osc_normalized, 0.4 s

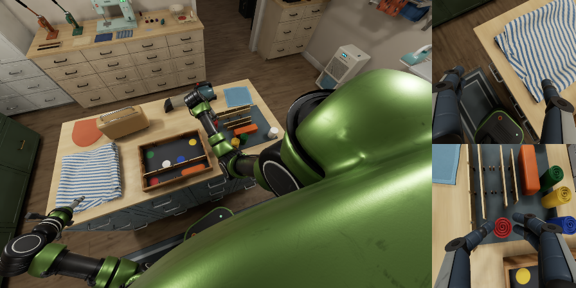R 592 -368 135, -24 -45 -86, -96 26 13, 29, tips 0 -24 145, 12 22 146, -12 22 146. L 466 433 157, 40 31 -86, 63 -77 1, 126, tips 0 75 145, 12 -74 147, -12 -74 147. Base. Head -34 60. Camera 90 -38 845, 41 -28 -87, -56 -83 0

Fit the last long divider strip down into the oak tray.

[0.199, -0.583, -0.094, -0.034, 0.015, 0.007, 0.54, 0.000, 0.000, 0.000, 0.000, 0.000, 0.000, 0.000, 0.000, 0.000, 0.000, -0.002, 0.001, 0.000, 0.000, 0.000, -1.00, 0.000, 0.000, 0.000, 0.000, 0.000, 0.000, 0.000, 0.000, 0.000, 0.000, 0.000, 0.000, 0.000, 0.000]
